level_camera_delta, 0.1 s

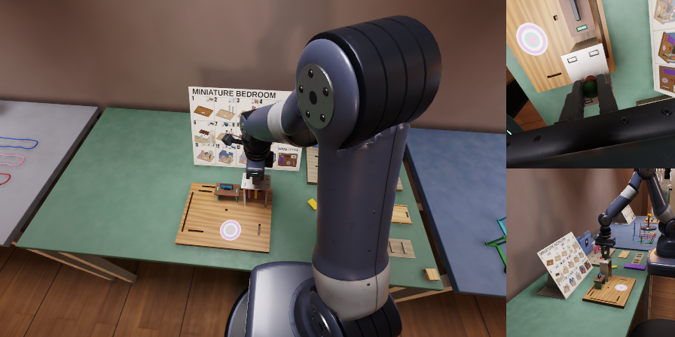R 10 613 393, 0 100 0, 9 0 100, 20. Base. Head 5 55. Camera 787, 0 82 57, 100 0 0

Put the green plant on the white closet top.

R500502500500500500480 B500500500
